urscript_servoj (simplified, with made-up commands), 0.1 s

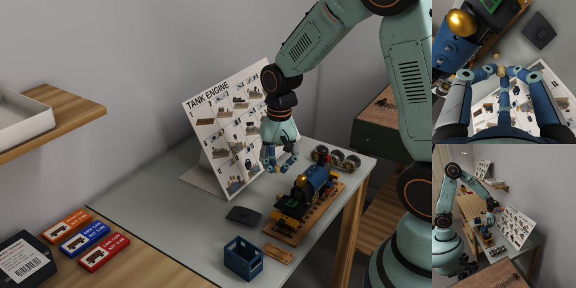R joints 33 8 126 8 38 -33, 299 -199 119, 2 -1 -100, 99 -11 2, 14, tips 0 -22 147, 10 7 147, -9 7 147. Torso joints 243. Base. Camera 191 708 744, 24 -82 -52, -96 -26 -3
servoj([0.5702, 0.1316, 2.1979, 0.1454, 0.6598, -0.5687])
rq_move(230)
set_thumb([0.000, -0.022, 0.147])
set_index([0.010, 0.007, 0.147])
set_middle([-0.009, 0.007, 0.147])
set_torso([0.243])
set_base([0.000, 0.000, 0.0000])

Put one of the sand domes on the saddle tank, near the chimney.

servoj([0.6667, 0.0091, 2.2571, 0.1456, 0.7248, -0.5272])
rq_move(255)
set_thumb([0.000, -0.013, 0.144])
set_index([0.009, 0.001, 0.146])
set_middle([-0.007, 0.002, 0.145])
